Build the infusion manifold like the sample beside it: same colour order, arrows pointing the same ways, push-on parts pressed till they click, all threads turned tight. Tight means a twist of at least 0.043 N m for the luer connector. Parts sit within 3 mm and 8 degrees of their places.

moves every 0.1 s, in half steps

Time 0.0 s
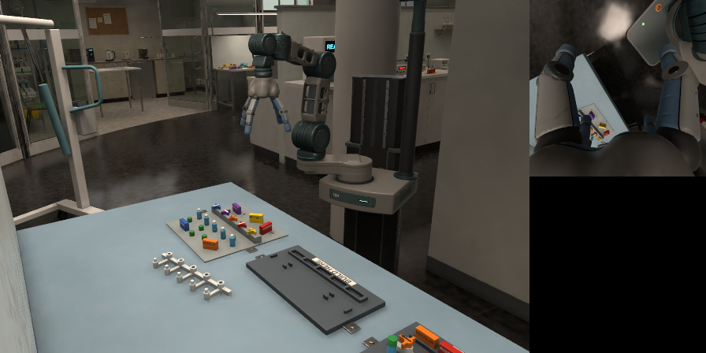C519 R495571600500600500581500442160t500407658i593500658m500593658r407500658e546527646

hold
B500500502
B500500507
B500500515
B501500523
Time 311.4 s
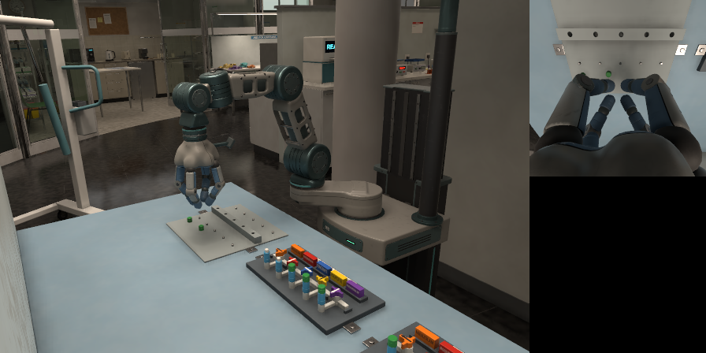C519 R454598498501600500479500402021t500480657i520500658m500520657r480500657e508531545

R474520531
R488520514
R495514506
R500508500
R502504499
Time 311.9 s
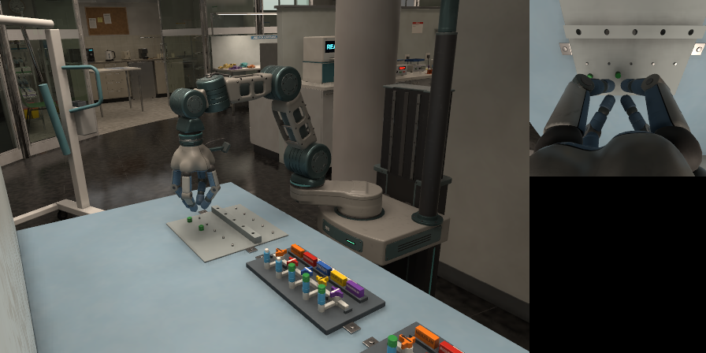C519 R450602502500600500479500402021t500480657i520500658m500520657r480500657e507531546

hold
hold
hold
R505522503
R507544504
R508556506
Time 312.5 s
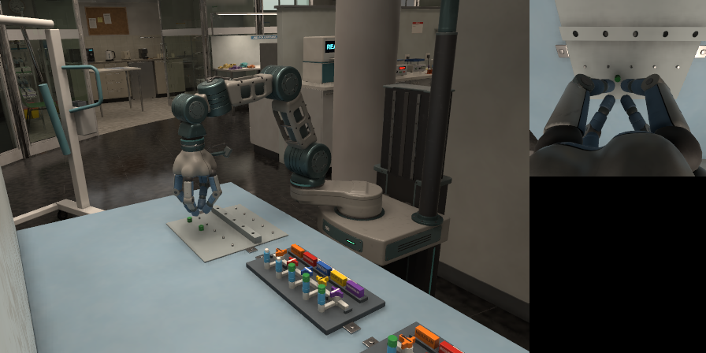C519 R451607503500600500479500402021t500480657i520500658m500520657r480500657e507531547

R505554503
R502546501
R500534500
R500522500
R500514500t500504500i495500500m500495500r504500500
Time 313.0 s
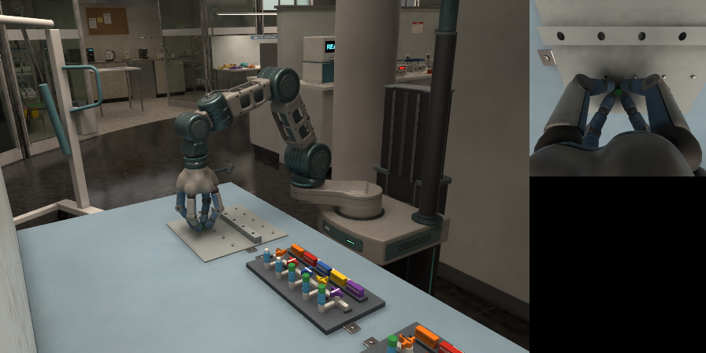C519 R452617503500600500479500402021t500480657i520500658m500520657r480500657e506532546

R500506500
Rt500504500i495500500m500495500r505500500
Rt500504500i495500500m500495500r505500500
Rt500504500i495500500m500495500r505500500
Rt500503498i495500497m500495497r505500497
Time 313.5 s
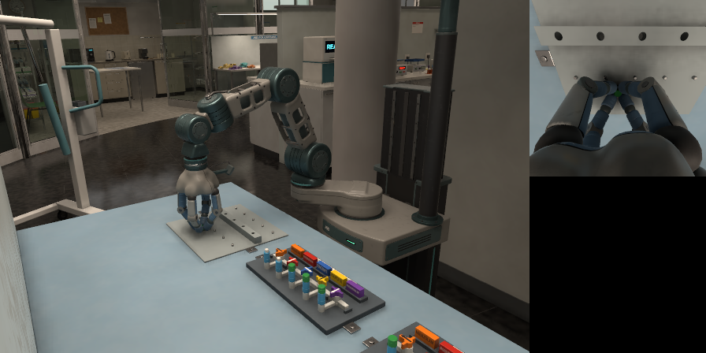C519 R452618503500600500479500402011t500485658i515500658m500515658r485500658e506532546

Rt500510494i484500490m500484490r516500490
Rt500516490i474500483m500474483r526500483
Rt500518489i472500481m500472481r528500481
Rt500517490m500473482r527500482
hold
Ri473500482
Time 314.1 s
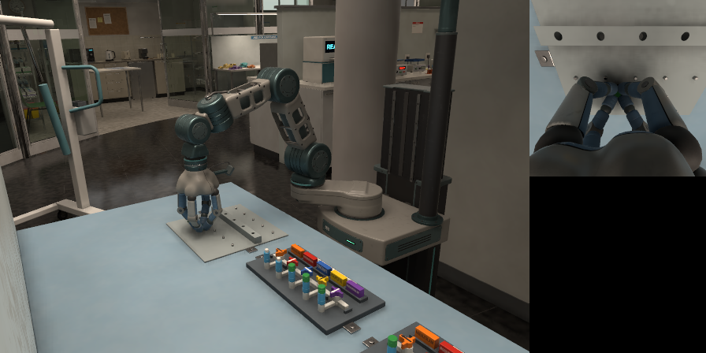C519 R452618503500600500479500402008t500487656i513500657m500513657r487500657e506532546

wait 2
R500492500
R500482500
R500466500
R501452498
R510434486
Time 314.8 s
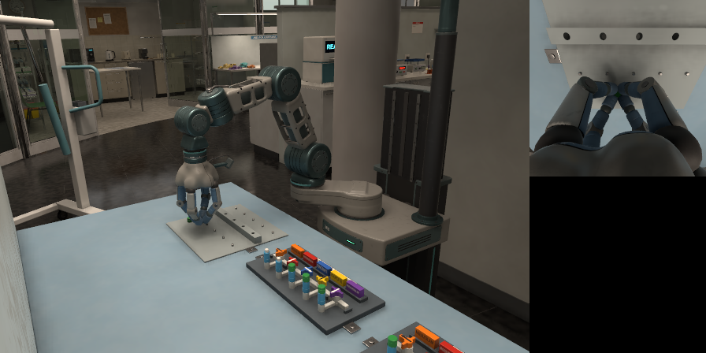C519 R452613503500600500479500402008t500487656i513500657m500513657r487500657e507531547

R522424470
R544432445
R562454422
R573478409
R575492404
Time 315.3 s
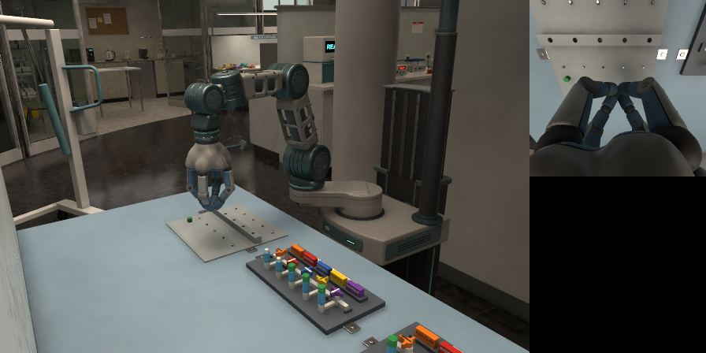C519 R464597488500600500479500402008t500487656i513500657m500513657r487500657e512529541

R576500406
R578500405e508506451
R578500405
R576500406
R575502404
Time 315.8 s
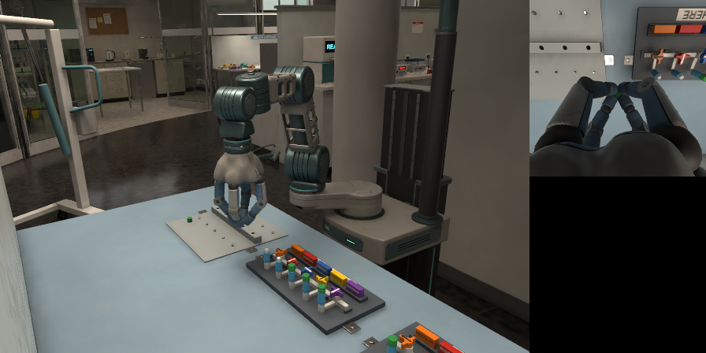C519 R484597463500600500479500402008t500487656i513500657m500513657r487500657e516531527

R574502406
R568500414
R561502425
R546506444
R531508463
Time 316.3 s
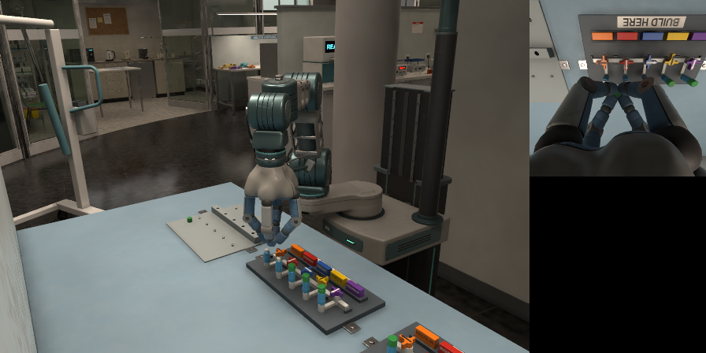C519 R501598442500600500479500402008t500487656i513500657m500513657r487500657e520533511

R513508481
R504508493
R500506500
hold
hold
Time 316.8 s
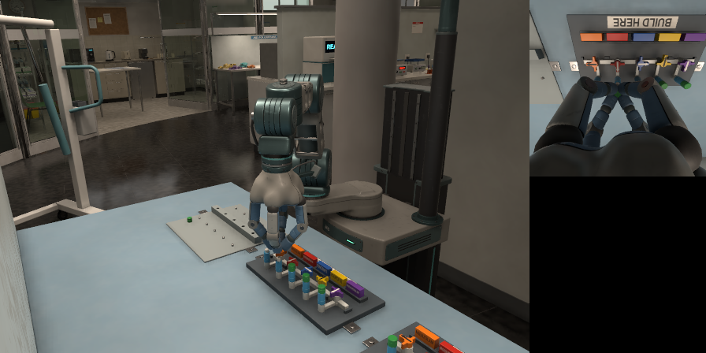C519 R503600440500600500479500402008t500487656i513500657m500513657r487500657e521534509

hold
hold
R500516500
R498532501
R498530501
R499518502
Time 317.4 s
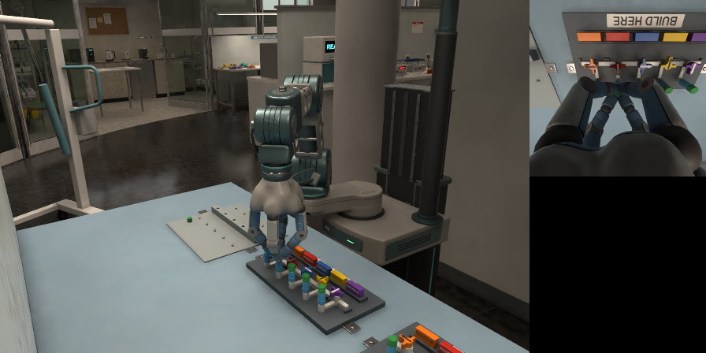C519 R502604440500600500479500402008t500487656i513500657m500513657r487500657e520534509

R501508502
hold
hold
hold
Rt500515491m500473481
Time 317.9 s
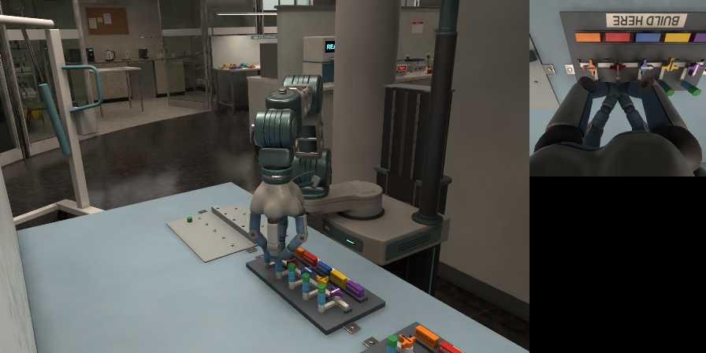C519 R503605440500600500479500402008t500487656i513500657m500513657r487500657e520534510

hold
hold
R499500502
hold
hold
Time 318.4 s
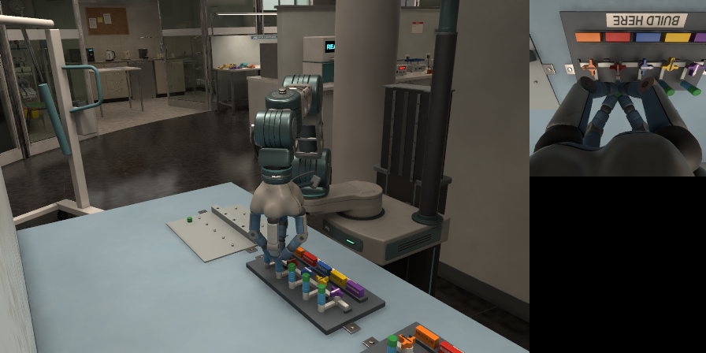C519 R503605440500600500479500402007t500487656i513500657m500513656r487500656e520534510

R499510502t500524485i462500470m500462470r538500470
R499520502t500528480i457500462m500457462r543500462
R499526502i457500461m500457461
R499534502t500528480i457500461r543500462
R499534502t500529479
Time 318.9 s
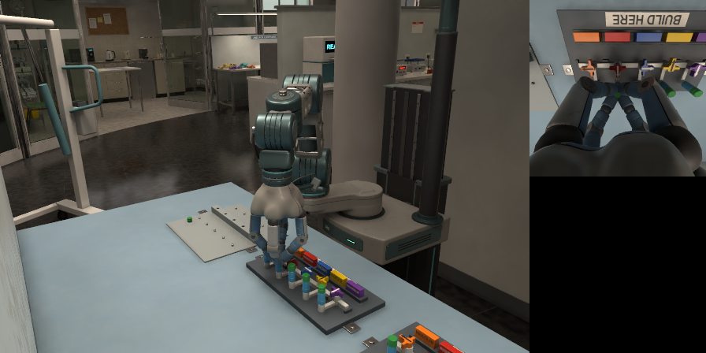C519 R503607440500600498479498402006t500487655i513500656m500513656r487500656e520534510

hold
R499524502
R499514502
R499504502
R499496502
